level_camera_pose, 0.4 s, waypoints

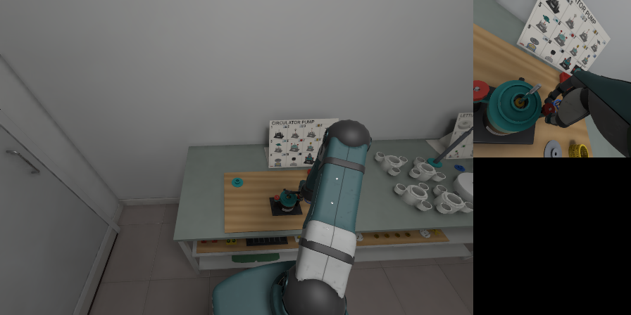R 321 871 548, 0 100 0, 37 0 93, 7, tips 4 31 124, 21 60 126, 7 45 69. Camera 1739, 0 73 68, 100 0 0
R580718387500600500537500593007t500500500i500500500m500500500

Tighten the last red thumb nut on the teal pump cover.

R581718387500600500537500593008t514496501i494505501m500500499
